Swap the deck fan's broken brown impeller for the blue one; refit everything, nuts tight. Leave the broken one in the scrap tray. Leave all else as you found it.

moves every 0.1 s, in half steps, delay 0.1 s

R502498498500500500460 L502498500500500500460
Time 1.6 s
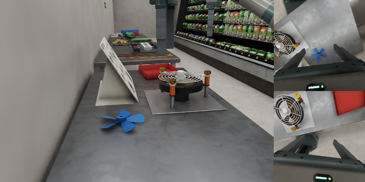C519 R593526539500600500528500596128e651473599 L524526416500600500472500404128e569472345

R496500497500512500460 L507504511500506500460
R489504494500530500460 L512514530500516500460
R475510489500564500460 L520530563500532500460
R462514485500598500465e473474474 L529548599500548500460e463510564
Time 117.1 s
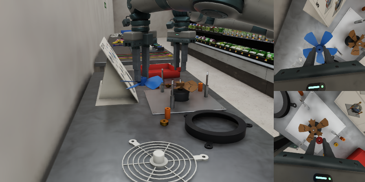C519 R551562507500600500442500582029e602504575 L505557452500600500569500573033e550488379

R521536618502538498500
R519546614502536498500e562526567
R519556614502536498500
R519572617500536500500
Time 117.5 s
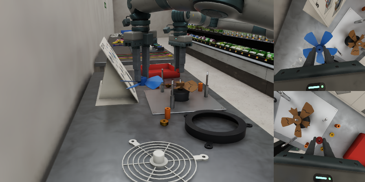C519 R553570526500600500461500592029e612508587 L506557452500600500569500573033e550488379

R521584616500536500500
R517588597500530502500
R513584570502522502500
R509570540502514500500
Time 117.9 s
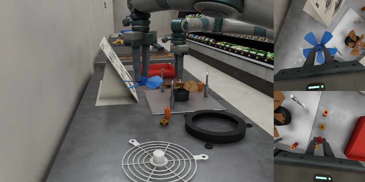C519 R556584543500600499478501597029e622516596 L506557453500600500569500573033e550488379

R504552517502506500500
R501534504
R502522500
hold
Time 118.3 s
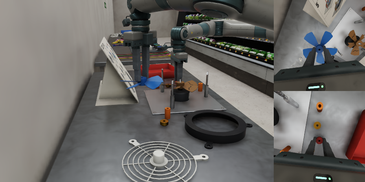C519 R556591545500600500480500598029e624520597 L506557452500600500569500573033e550488379

hold
hold
R502500498500500500518
hold
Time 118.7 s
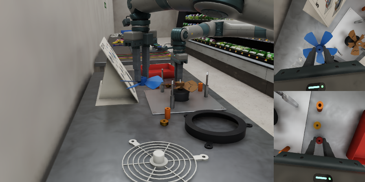C519 R556592545500600500480500598043e624521597 L506557452500600500569500573033e550488379

hold
hold
R502494498
R502480498
R501458496
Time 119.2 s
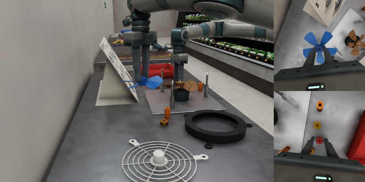C519 R556591545500600500480500598047e624520597 L506557452500600500569500573033e550488379

R498432484
R495412461500500500504e473452478
R491402428e453444461
R487404397500502500500e438442447
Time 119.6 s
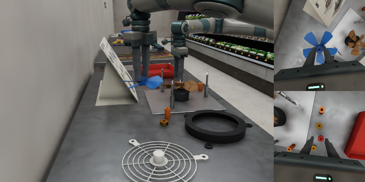C519 R555579540500600500480500598051e621514595 L506557453500600500569500573033e550488379

R485414373
R482426360
R479440352
R480450350
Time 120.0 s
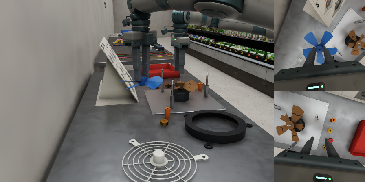C519 R552566519500600500481500598051e608505582 L506557452500600500569500573033e550488379

R480462350
R483474356e425476395
R487496385
R491520418
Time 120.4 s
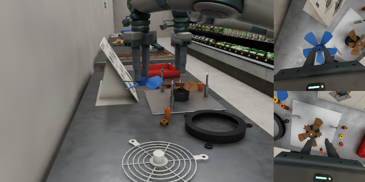C519 R549562495500600501481499598051e596501566 L505557452500600500569500573033e550488379

R496546455
R499560480
R501556494
R504542499
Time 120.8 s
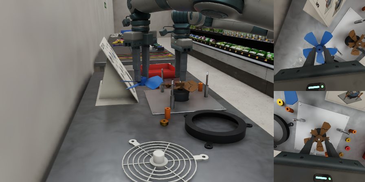C519 R548570490500600500481500598051e593506562 L505557452500600500569500573033e550488379

R504522501
hold
hold
R502500500
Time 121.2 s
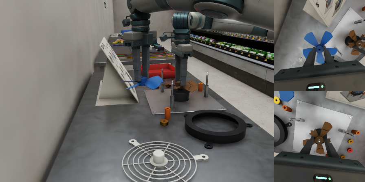C519 R549573490500600500481500598051e593508562 L506557452500600500569500573033e550488379

hold
R502498500500502500500
R502498500
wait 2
R502498500500500500460
R502498500500500500460
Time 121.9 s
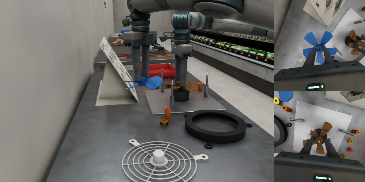C519 R549573490500600500482500598050e593508562 L506557452500600500569500573033e550488379

R502498500500500500463
hold
R502492500
R502484500
R502470500
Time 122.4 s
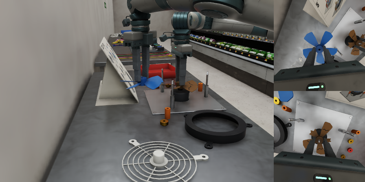C519 R549573490500600500482500598035e593507562 L505557452500600500569500573033e550488379

R504460501
R502448500
R502436500
R501426504
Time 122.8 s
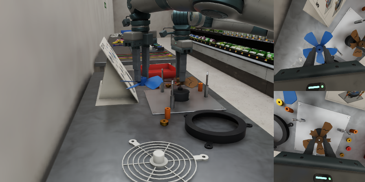C519 R548567490500600500482500598035e593503562 L505557452500600500569500573033e550488379

R502418512500502500500
R500426532500506500500 L509492505
R498448560500514500500 L520482515
R493470596500522500500e539486554 L544474536
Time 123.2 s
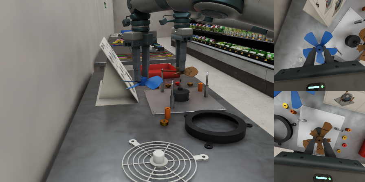C519 R548555492500600500484500599035e596497563 L506556452500600500568500573033e550487379

R489486630500530500500 L569472558
R488494654500536500500 L594476579
R488498666500538500500 L615484594
R487502670500540500500 L624492601
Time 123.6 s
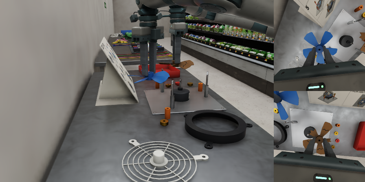C519 R546552513500600500501500600035e605497576 L517553462499600500569500573033e551483385

R486508668502540500500 L629496606
R486518666502540500500 L625498603e509478584
R486526664502538500500 L617500594e511480584
R487534662502538502500 L599510578e510488574
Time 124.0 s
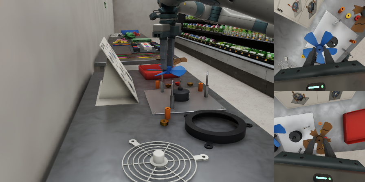C519 R543554541501600499523500597035e614501587 L537552480499600500569501573033e552479398

R487540662502538502500 L573522556
R485542659502538502500e532524531 L546532534
R485544659502538500500e521522521 L522538515
R485544657502538500500 L510536503
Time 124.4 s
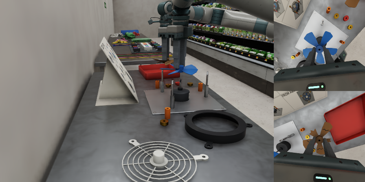C519 R540561568500600499544501590035e621505593 L548556489500600500569501573033e552479405

R485544657502538500500 L504528499
R486540651502536502500 L502516498
R488536638504532503500 L502506498
R491530612504526501500
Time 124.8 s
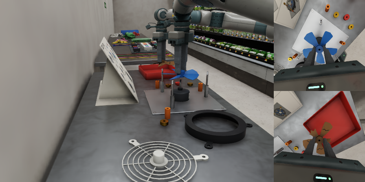C519 R537569593500600499562501579035e622509595 L549561490500600500568500573033e552481405

R493520580504520501500
R495512550502514500500 L501498496
R496506528
R498502516
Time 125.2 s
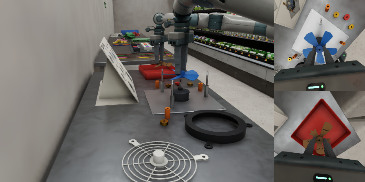C519 R535573607500600500570500571035e619511593 L549561490500600500569500573033e552481405

hold
hold
hold
hold
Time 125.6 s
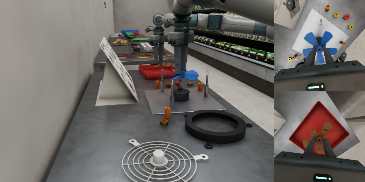C519 R535573609500600500571500571035e619511593 L549561490500600500569500573033e552481405

hold
hold
R501494492 L503498496
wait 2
L501498496
hold
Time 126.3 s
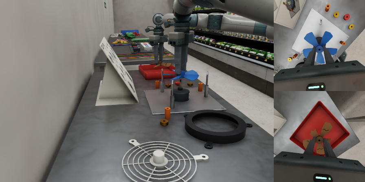C519 R535573608500600500571500571035e619511593 L549561490500600500569500573033e552481405

hold
R503512496 L501502496
R504530499 L501506496
R504550499 L502512498
R502560498 L502514498
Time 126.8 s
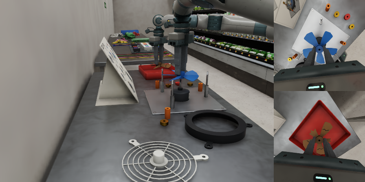C519 R535577608500600500571500571035e619513593 L548562489500600500569500573033e551482405

R503556496 L502514498
R503544496 L503512496
R503528496
R502516498
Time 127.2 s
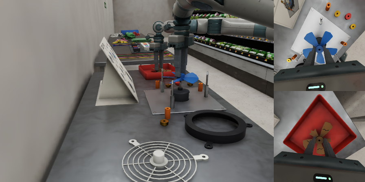C519 R535585608500600500571500571035e619517594 L549564490500600500569500573033e551483405

hold
R502502498500502500516 L500498498
hold
R503498496
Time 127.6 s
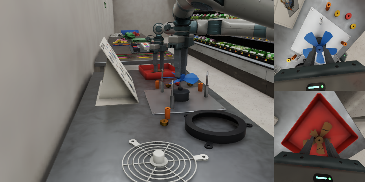C519 R535587609500600500571500570051e619518594 L549565490500600500569500573033e551483405

hold
R503494496
R503480496
R503460496
R503442492500498500500
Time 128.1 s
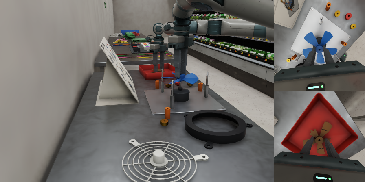C519 R535586608500600500571500570051e619517594 L548565490500600500569500573033e551483405

R507432481500494500496
R517440450500482500500
R529458415500470500500
R538478384500458500500e537490523
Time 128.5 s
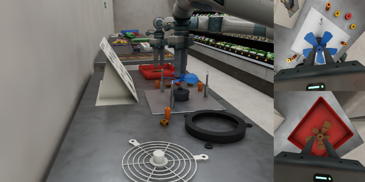C519 R536576604500600500567500574047e622512596 L548565490500600500569500573033e551483405

R545494363500452500500e534494521
R548504353500448500500
R551508347500446498500
R551510345498444498500
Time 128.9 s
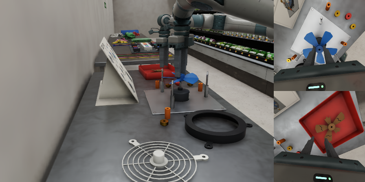C519 R543575583499600501545500589047e628512599 L549565490500600500569500573033e551483405

R551510345498444498500
R548514349498446500500
R545520357498450500500
R538530384498460500500e474514484
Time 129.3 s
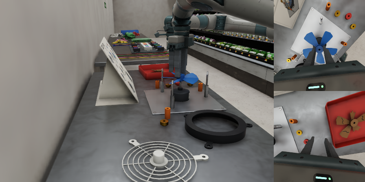C519 R551577559499600501516499599047e626513598 L549564490500600500569500573033e551483405

R527540415498470498500e478518487
R517540452e483516490
R507534475
R503520490
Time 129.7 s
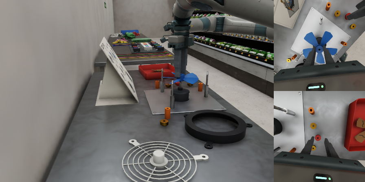C519 R556583546500600501500499600047e624515597 L549565490500600500569500573033e551484405

hold
hold
hold
hold
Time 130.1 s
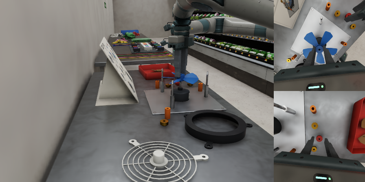C519 R556585545500600500499500600047e624515597 L549565490500600500569500573033e551484405

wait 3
R502498498
hold
hold
R502510498 L502502498
R502522498 L502506498
R502530498 L502510498
R502528498 L501512496
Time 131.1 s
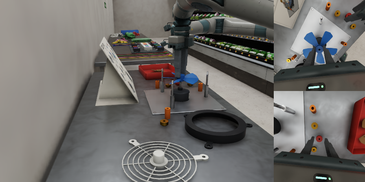C519 R556588545500600500499500600047e624517597 L549565490500600500569500573033e551484406

R500522498 L501512496
R500514498 L501508496
L502504498
R502502498500500500460
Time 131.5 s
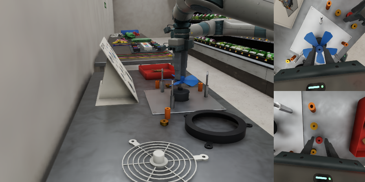C519 R556592546500600500499500600047e623519597 L549567490500600500569500573033e550485405

R502500498500500500460
R502498498500500500460
R501498496500500500490
R501496496500500500490
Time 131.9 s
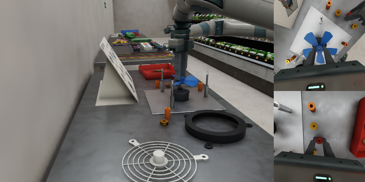C519 R556592546500600500499500600030e624519597 L549568490500600500569500573033e550485406

R501480496500500500490
R502458498500496500500
R502422498500484502500
R502392498500470500500
R502370498500456500500
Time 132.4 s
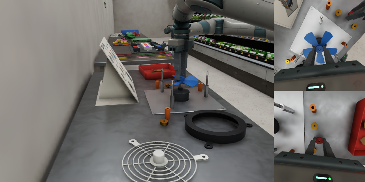C519 R556584546500600500495500600030e624514597 L549568490500600500569500573033e550485406

R502368498500452500500e495434489 L501498496
R503390496502458500500e493448489
R503420496502468500500e495462491
R502454498e495480493
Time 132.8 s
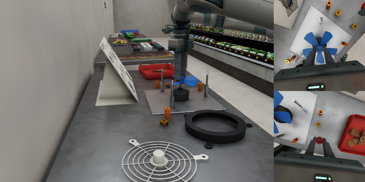C519 R556565545500600500470500595030e624505596 L549568490500600500569500573033e550485406

R500476498500490500500
hold
hold
hold
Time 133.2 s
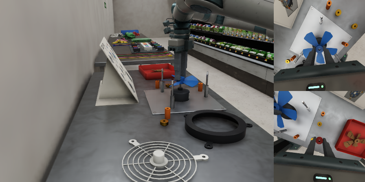C519 R556561545500600500464500593030e624504596 L549568490500600500569500573033e550485406

L502508498
L502518498
L502526498
L502524498
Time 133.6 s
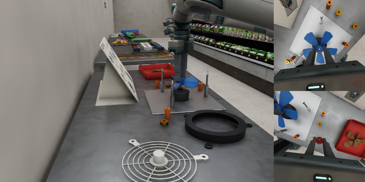C519 R556561545500600500464500593030e624504596 L549570490500600500568500573033e550486406

L500520498
L501512496
L501506496
L503502496500500500518
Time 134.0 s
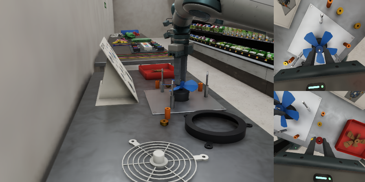C519 R556561545500600500464500593030e624504596 L549573490500600500569500573033e549488406

L502500498
hold
hold
L500496498
L500478498
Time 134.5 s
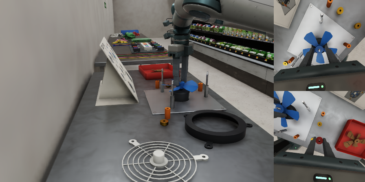C519 R556561545500600500464500593030e624504596 L549573490500600500568500573051e549488406

L501458496
L501434490
R501498494 L503422478500502500489
R499496478500496500500 L501428444500504500500
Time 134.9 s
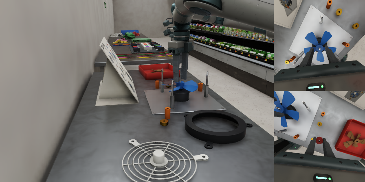C519 R556561545500600500464500593030e624504596 L549566489500600500569500573048e551484404

R494494453500492500500 L499446403500508500500e505472406
R489492414500482500500 L498466367500512500500e505482372
R482490379502476500500 L497482344500512500500
R479488352502470500500 L498500334500514500500
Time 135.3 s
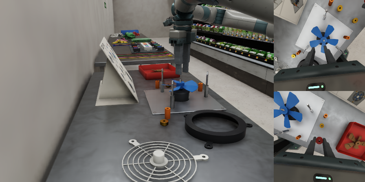C519 R555560537500600500459500591030e617503590 L548558474499600500572500569040e552480386

R477488338500466500500 L498514334500514500500
R476488331498464500500e405486397 L498530336498514498500
R478490334498466500500e410486389 L497542340498512498500e528546350
R480500348500468500500e419492394 L499552342498512498500e538550354
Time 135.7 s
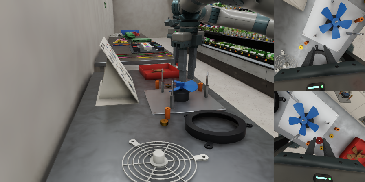C519 R551559511500600500442500582030e602500574 L548561447499600501577500564040e556485359

R483512371500474502500e432504406 L499556344498512500500e545556357
R488526410498482502500e454516435 L500560349498512500500e553560362
R495532449498490502500 L499564357498512500500e557562374
R501530480 L501566385498510500500
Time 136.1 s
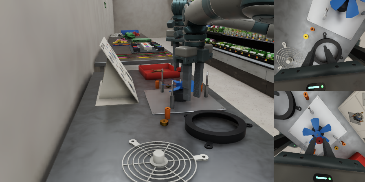C519 R548561491500600501432500573030e594501562 L547570421500600501581500558040e565494335

R503522494 L503564420
R502512500 L502552454
L501540480
L501522494
